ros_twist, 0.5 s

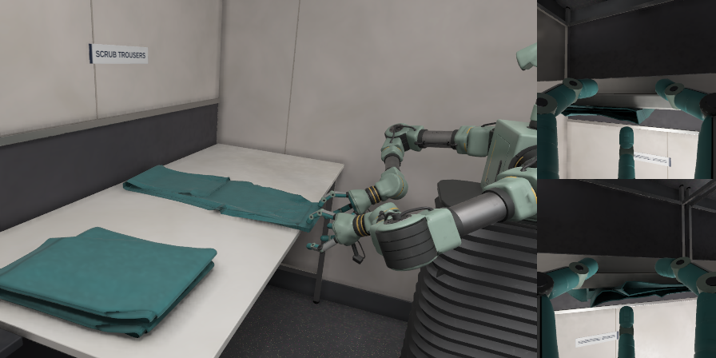R 544 -70 794, 81 30 -50, -6 90 43, 70, tips 0 -43 146, 37 22 146, -37 22 146. L 544 100 794, 81 -30 -50, 6 90 -43, 69, tips 0 43 146, 37 -21 147, -37 -21 147. Base. Camera 361 1161 1299, 29 -91 -31, -94 -33 8

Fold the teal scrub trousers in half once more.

right_twist: {linear: {x: 0.064, y: 0.018, z: 0.002}, angular: {x: 0.00, y: 0.00, z: 0.00}}
right_gripper: {position: 0.070}
right_thumb: {thumb_x: 0.000, thumb_y: 0.000, thumb_z: 0.000}
right_index: {index_x: 0.000, index_y: 0.000, index_z: 0.000}
right_middle: {middle_x: 0.000, middle_y: 0.000, middle_z: 0.000}
left_twist: {linear: {x: 0.064, y: -0.017, z: -0.001}, angular: {x: 0.00, y: 0.00, z: 0.00}}
left_gripper: {position: 0.070}
left_thumb: {thumb_x: 0.000, thumb_y: 0.000, thumb_z: 0.000}
left_index: {index_x: 0.000, index_y: 0.000, index_z: 0.000}
left_middle: {middle_x: 0.000, middle_y: 0.000, middle_z: 0.000}
cmd_vel: {linear: {x: 0.000, y: 0.000}, angular: {z: 0.000}}
